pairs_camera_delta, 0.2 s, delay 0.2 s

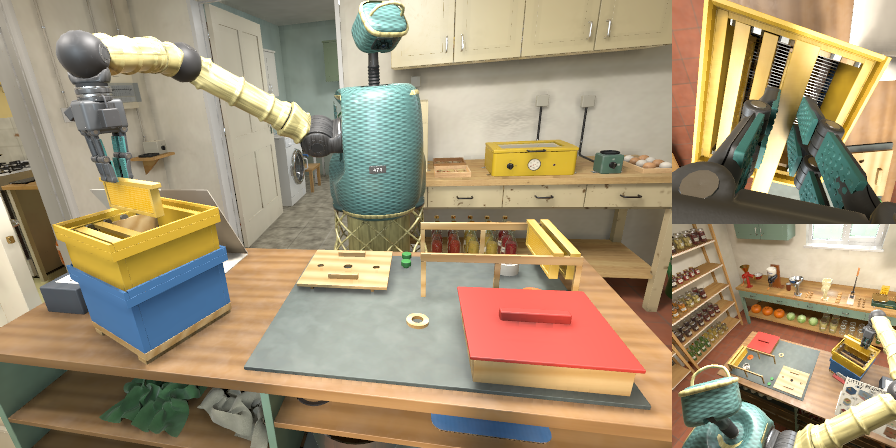R -475 -112 797, 7 94 34, 57 -31 76, 19. Base. Camera 497, -7 -94 -34

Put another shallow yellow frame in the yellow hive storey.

position x=+2 y=+31 z=+13 rotation rx=+0.3 ry=+0.6 rz=-0.3 grip=-10 | base forward=+0 left=+0 turn_left=+0.0
